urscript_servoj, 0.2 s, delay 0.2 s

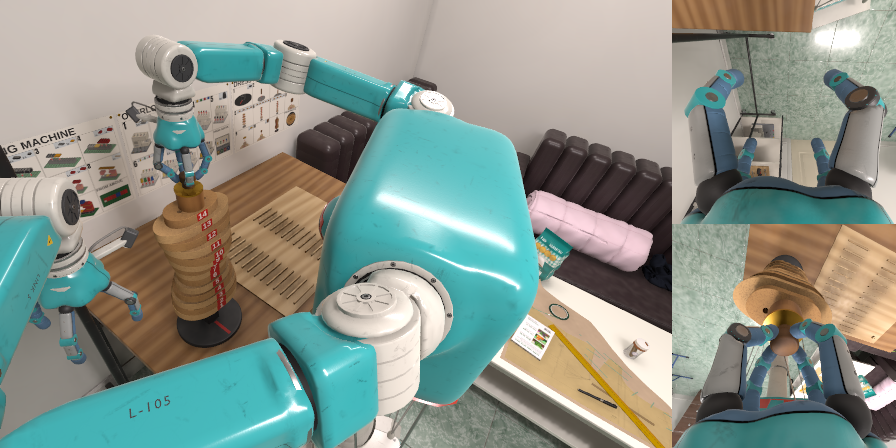R joints 94 26 -64 80 95 -100 -153, 459 -23 493, -1 1 -100, -69 -72 0, 24, tips 0 -17 122, 18 0 122, 0 20 123, -19 0 122. L joints 73 66 -64 110 -88 91 -91, 435 265 417, 2 0 -100, -88 -48 -1, 107, tips 0 60 123, 60 0 123, 0 -60 123, -61 0 123. Torso joints 628. Base. Camera 58 477 917, 13 -75 -65, -95 -28 13
servoj([1.6346, 0.4565, -1.1205, 1.4006, 1.6566, -1.7421, -2.6659]) # right
rq_move(207) # right
set_thumb([0.000, -0.017, 0.122]) # right
set_index([0.018, 0.000, 0.122]) # right
set_middle([0.000, 0.020, 0.123]) # right
set_ring([-0.019, 0.000, 0.122]) # right
servoj([1.2802, 1.1437, -1.1189, 1.9238, -1.5364, 1.5813, -1.5965]) # left
rq_move(39) # left
set_thumb([0.000, 0.060, 0.123]) # left
set_index([0.060, 0.000, 0.123]) # left
set_middle([0.000, -0.060, 0.123]) # left
set_ring([-0.061, 0.000, 0.123]) # left
set_torso([0.628])
set_base([0.000, 0.000, 0.0000])

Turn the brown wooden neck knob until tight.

servoj([1.6248, 0.4552, -1.1250, 1.4043, 1.6490, -1.7345, -2.6659]) # right
rq_move(237) # right
set_thumb([0.000, 0.009, 0.104]) # right
set_index([-0.018, 0.002, 0.093]) # right
set_middle([-0.001, -0.020, 0.090]) # right
set_ring([0.019, 0.002, 0.091]) # right
servoj([1.2805, 1.1424, -1.1192, 1.9213, -1.5364, 1.5817, -1.5979]) # left
set_middle([0.000, -0.061, 0.123]) # left
set_ring([-0.060, 0.000, 0.123]) # left
set_base([0.000, 0.000, 0.0002])
